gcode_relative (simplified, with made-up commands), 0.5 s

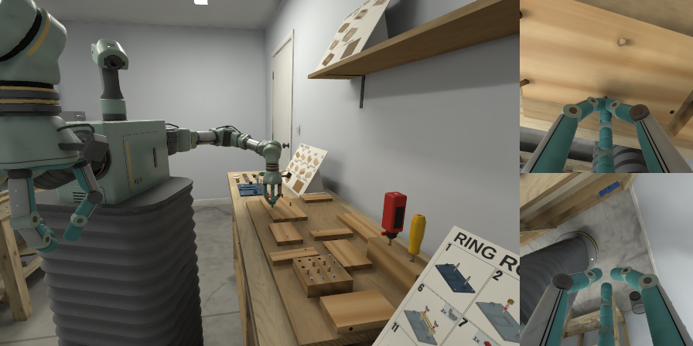R 250 -420 315, 0 0 -100, -59 -81 0, 16, tips 0 -16 147, 14 8 146, -14 8 146. L 429 438 70, 1 0 -100, 91 -42 1, 0, tips 0 5 147, 6 -4 146, -5 -4 147. Base. Camera 557 -668 462, -16 96 -22, 99 16 -1

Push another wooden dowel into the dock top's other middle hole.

T1 G91 G1 X0.9 Y0.2 Z-0.2 A0.0 B0.0 C0.0 S15.9
T2 G91 G1 X1.5 Y0.2 Z15.4 A0.2 B-0.3 C0.2 S0.0
T2 M100 (thumb) 0.0 5.7 2.7
T2 M100 (index) 7.2 -4.8 3.4
T2 M100 (middle) -7.0 -5.5 3.7
